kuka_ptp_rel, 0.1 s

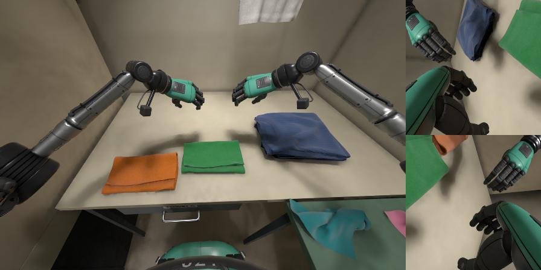R joints 66 55 -50 94 96 -62 -76, 584 -200 1046, 55 3 -83, -5 100 0, 57, tips 15 11 124, 21 82 126, 4 83 125, -13 83 122, -27 86 109. L joints 66 32 -52 93 77 -63 -62, 582 28 1035, 56 -8 -83, 13 99 -2, 56, tips 15 -11 124, 21 -82 125, 4 -83 125, -13 -83 122, -27 -85 109. Torso joints 287. Base. Head -3 41. Camera 119 -4 1344, 70 -4 -72, -5 -100 0

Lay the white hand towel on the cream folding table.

R: PTP_REL {A1 0.81, A2 -0.71, A3 0.04, A4 -1.00, A5 0.00, A6 -1.51, A7 -3.94}
R: GRIP(59.2)
R: SET_thumb({thumb_x -0.1, thumb_y -1.5, thumb_z 0.0})
R: SET_index({index_x 0.0, index_y 1.0, index_z 0.0})
R: SET_middle({middle_x 0.0, middle_y 1.6, middle_z 0.0})
L: PTP_REL {A1 1.03, A2 -0.74, A3 -0.24, A4 -1.36, A5 1.03, A6 -1.11, A7 -4.70}
L: GRIP(59.5)
L: SET_middle({middle_x 0.0, middle_y -1.6, middle_z 0.0})
